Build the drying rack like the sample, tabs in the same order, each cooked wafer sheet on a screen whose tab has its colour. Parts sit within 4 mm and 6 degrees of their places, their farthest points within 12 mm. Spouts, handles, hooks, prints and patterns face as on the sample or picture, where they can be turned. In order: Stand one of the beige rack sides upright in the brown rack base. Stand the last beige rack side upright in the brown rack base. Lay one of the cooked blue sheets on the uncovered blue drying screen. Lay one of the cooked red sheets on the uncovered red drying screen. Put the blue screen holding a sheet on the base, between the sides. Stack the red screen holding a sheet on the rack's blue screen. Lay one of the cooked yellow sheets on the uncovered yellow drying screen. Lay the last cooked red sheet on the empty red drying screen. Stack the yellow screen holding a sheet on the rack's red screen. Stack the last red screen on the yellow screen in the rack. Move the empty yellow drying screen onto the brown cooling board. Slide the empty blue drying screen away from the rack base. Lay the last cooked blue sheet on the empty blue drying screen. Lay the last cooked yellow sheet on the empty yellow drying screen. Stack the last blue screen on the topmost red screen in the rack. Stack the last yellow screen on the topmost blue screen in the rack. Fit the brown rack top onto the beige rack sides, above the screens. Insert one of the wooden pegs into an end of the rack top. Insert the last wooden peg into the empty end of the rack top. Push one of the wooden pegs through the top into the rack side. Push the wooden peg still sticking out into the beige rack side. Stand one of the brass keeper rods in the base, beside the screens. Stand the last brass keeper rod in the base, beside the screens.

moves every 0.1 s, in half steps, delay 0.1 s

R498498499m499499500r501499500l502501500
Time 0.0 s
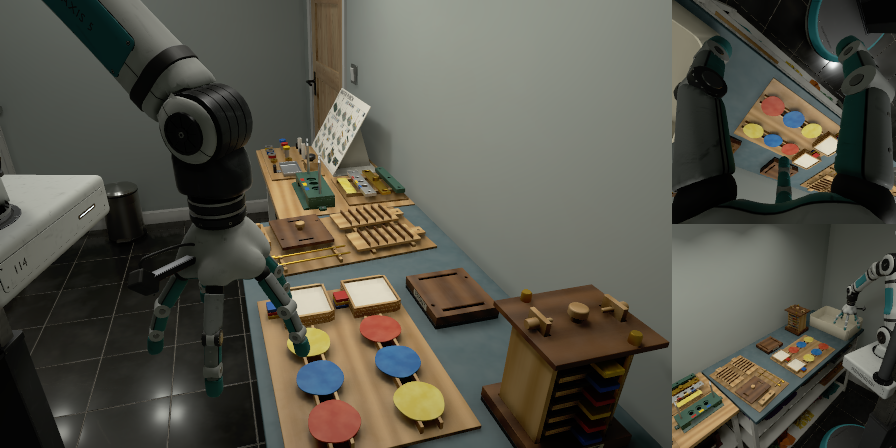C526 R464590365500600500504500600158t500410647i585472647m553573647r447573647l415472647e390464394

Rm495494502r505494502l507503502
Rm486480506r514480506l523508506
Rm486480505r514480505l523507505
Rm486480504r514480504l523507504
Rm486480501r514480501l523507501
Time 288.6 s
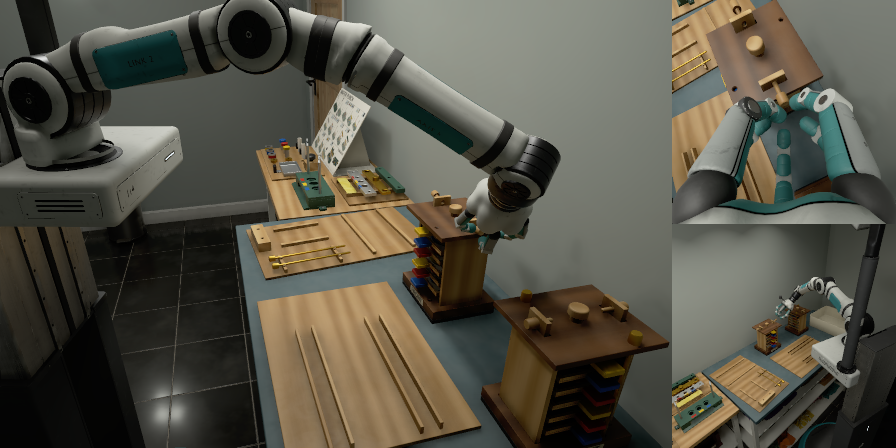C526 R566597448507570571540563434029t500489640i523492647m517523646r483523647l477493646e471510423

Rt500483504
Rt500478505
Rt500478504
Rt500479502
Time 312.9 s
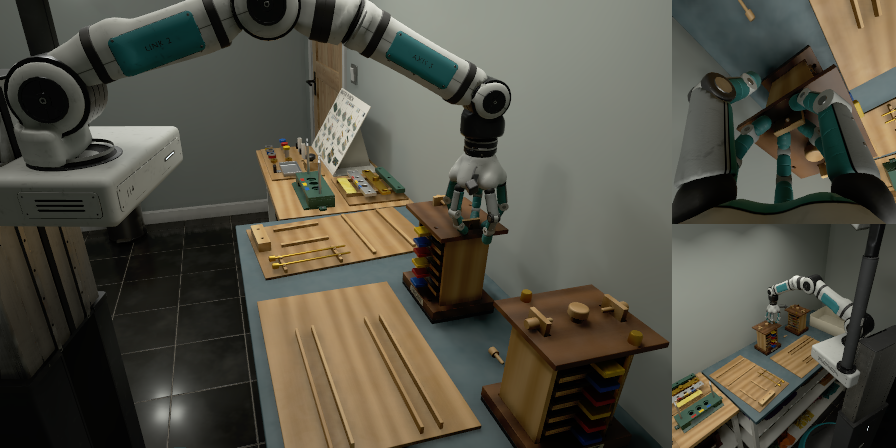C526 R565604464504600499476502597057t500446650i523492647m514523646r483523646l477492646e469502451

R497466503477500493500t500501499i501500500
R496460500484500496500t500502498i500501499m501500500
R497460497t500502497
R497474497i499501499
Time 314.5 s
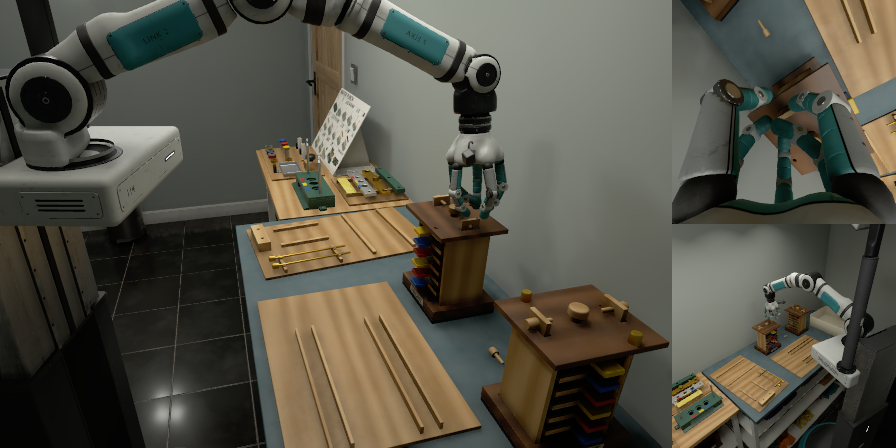C526 R565595464507599486476516596035t500465647i521493647m496494627r480528646l479493646e466496455

Rm494491483
Rm496495486
Rm498497489
Rm499499491
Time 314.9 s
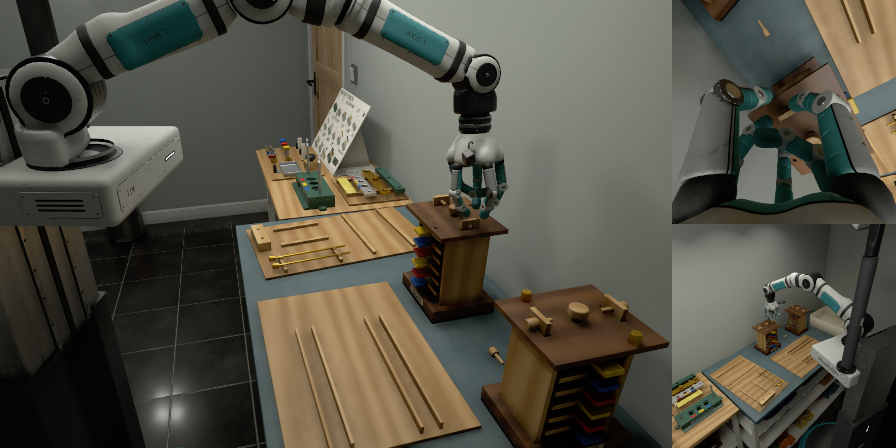C526 R565595464507599486476516596044t500465647i521493647m488483606r480528646l479493646e466496455

Rm500500492
Rm500501493
Rm501501494
hold
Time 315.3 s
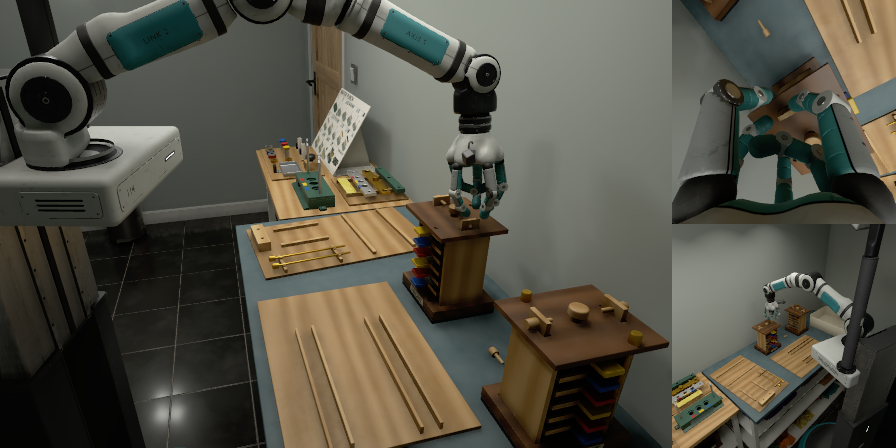C526 R565595464507599486476516596045t500465647i521493647m487483596r480528646l479493646e466496455

hold
Rm500500499
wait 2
Rr506492502
Rr509488498
Rr512483491
Rr512483490
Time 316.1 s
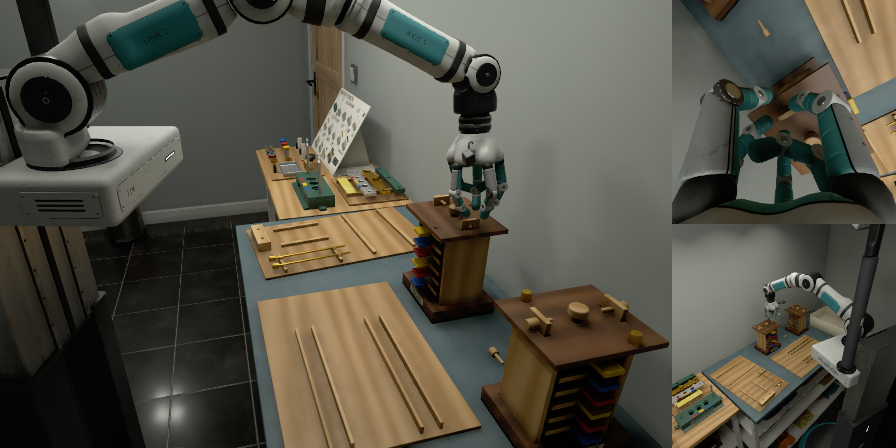C526 R565595464507599486476516596042t500465647i521493647m488483593r482525648l479493646e466496455

Rr511484489
Rr509487491
Rr509488491
Rr508489491
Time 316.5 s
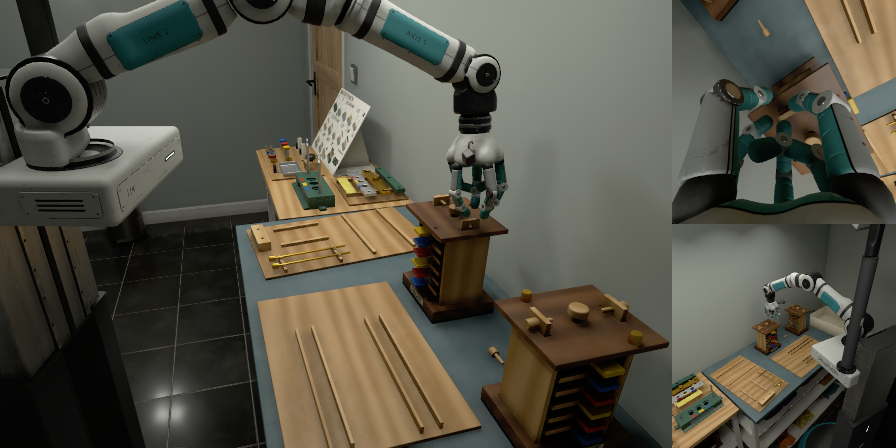C526 R565595464507599486476516596024t500465647i521493647m488483593r497503635l479493646e466496455

Rr508489491
Rr506492492
hold
hold
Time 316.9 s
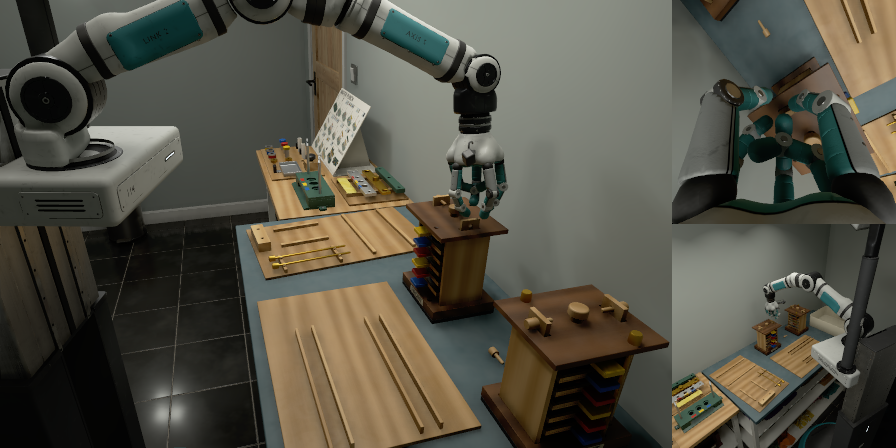C526 R565595464507599486476516596029t500465647i521493647m488483593r507491625l479493646e466496455

R484498496
R468498494
R447498493
R430498492
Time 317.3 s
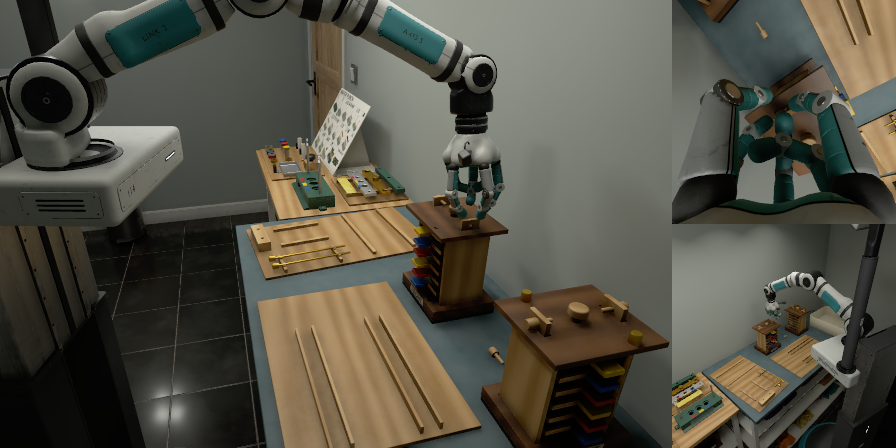C526 R562595463507599486476516596030t500465647i521493647m488483593r508489623l479493646e465493455

R414496490
R404496489
R400498487
R404500487
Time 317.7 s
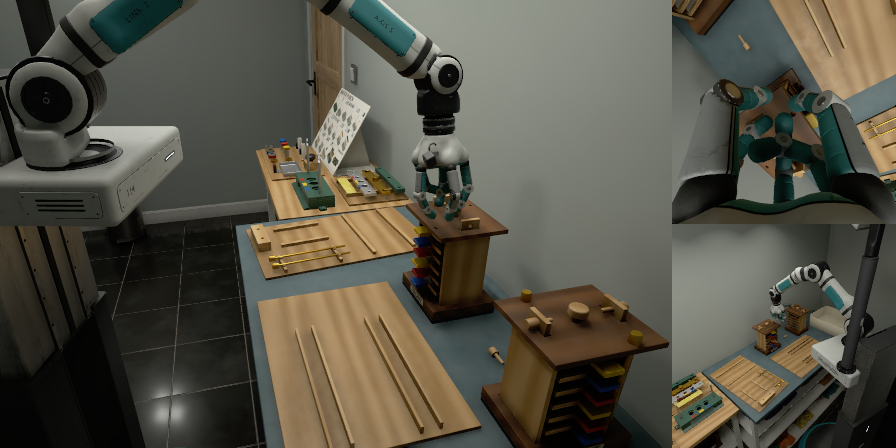C526 R545595462508599486476516596030t500465647i521493647m488483593r508489623l479493646e455478454

R423500489
R445498492
R470498495
hold
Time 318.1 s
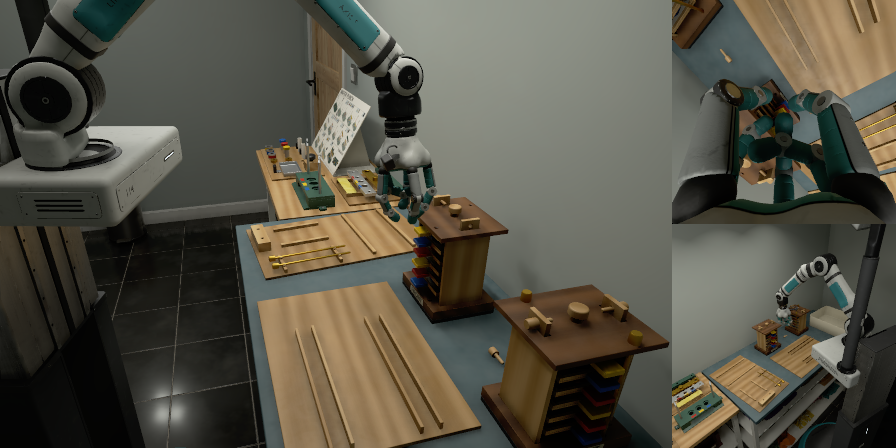C526 R529595460508599486476516596030t500465647i521493647m488483593r508489623l479493646e447468453

hold
hold
hold
R497504497e502508501
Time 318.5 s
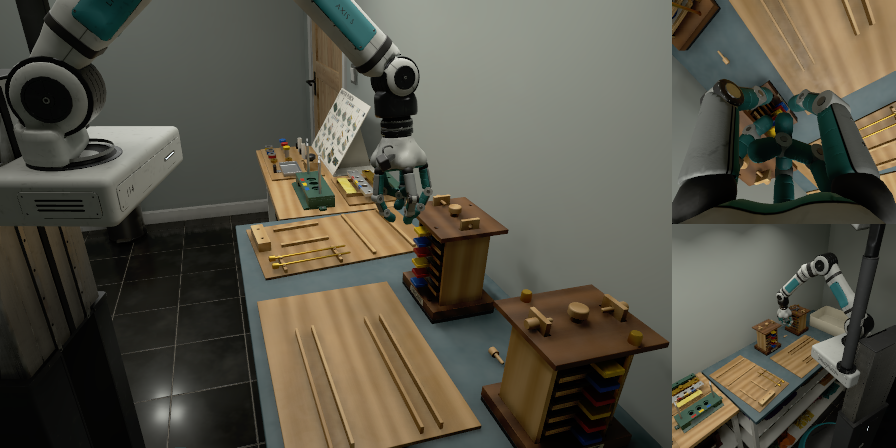C526 R528595460507599486476516596030t500465647i521493647m488483593r508489623l479493646e446468453

R497516497e502520501
R498530499e502534501
R498542499e502542501
R498552499e506548502
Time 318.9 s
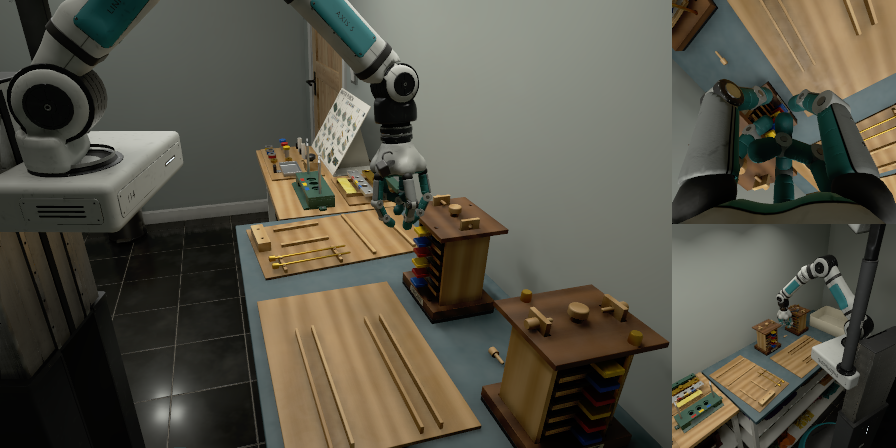C526 R528599460507599486476516596030t500465647i521493647m488483593r508489623l479493646e446472453

R497546497e504546501
R497540497e500542500
R497536497e500540500
R499538497e502542501
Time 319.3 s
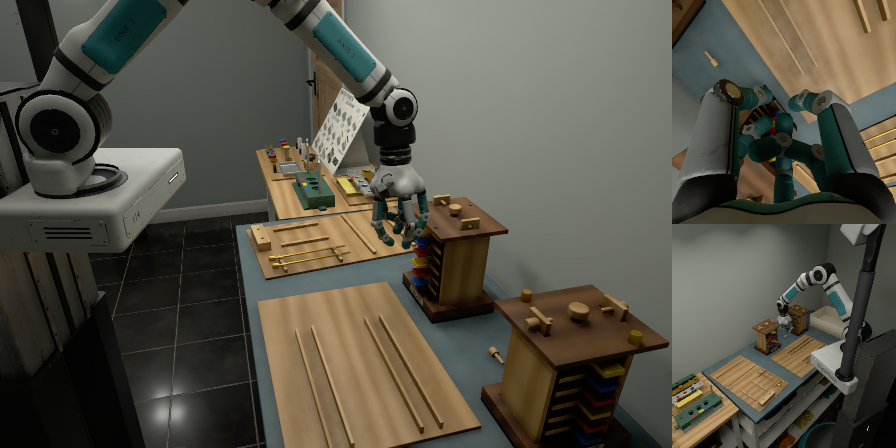C526 R528609460507599485476516596030t500465647i521493647m488483593r508489623l479493646e447481453

R499538497e502542501
R498540499e502542501
R498538499e500540500
R498536499e500540500
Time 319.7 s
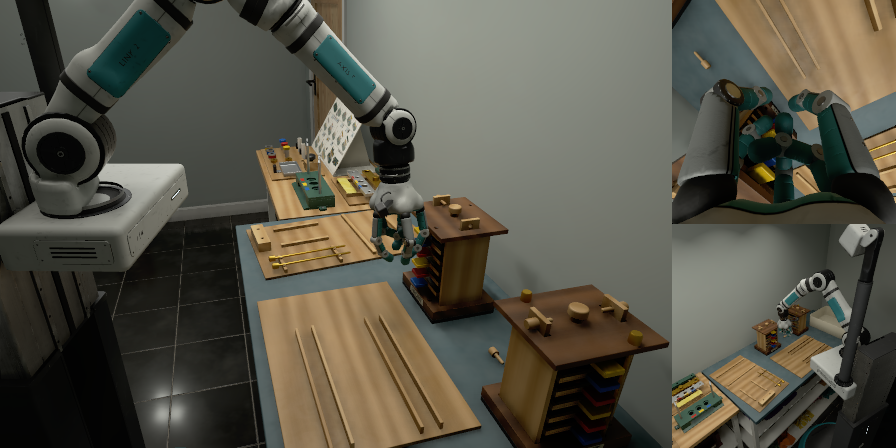C526 R528618460507599486476516596030t500465647i521493647m488483593r508489623l479493646e447490453

R497536497e500540500
R497536497e500540500
R499536497e500540500
R498532499e498538499
